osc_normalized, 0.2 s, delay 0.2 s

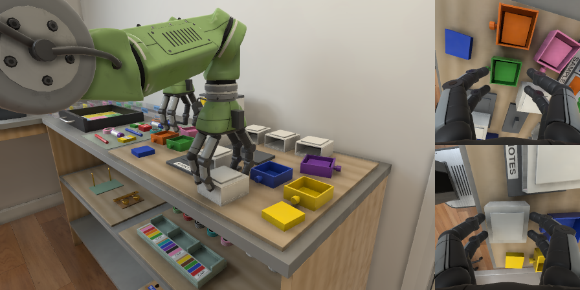R 398 -135 52, 0 0 -100, 100 -8 0, 75, tips 18 -46 147, 18 45 147, -18 45 147, -18 -46 147. L 524 170 82, 0 0 -100, 98 20 0, 65, tips 18 41 147, 18 -40 147, -18 -40 147, -18 40 147. Base. Camera 56 -479 275, 66 69 -32, 72 -70 -2

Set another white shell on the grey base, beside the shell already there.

[-0.001, -0.001, 0.004, 0.000, 0.000, 0.000, 0.10, 0.000, 0.011, 0.000, 0.000, -0.011, 0.000, 0.000, 0.000, 0.000, 0.000, 0.005, -0.003, 0.024, 0.071, 0.019, -0.003, 0.000, 0.220, -0.14, 0.000, 0.000, 0.000, 0.000, 0.000, 0.000, 0.000, 0.000, 0.000, 0.000, 0.000, 0.000, 0.000, 0.000, 0.000]
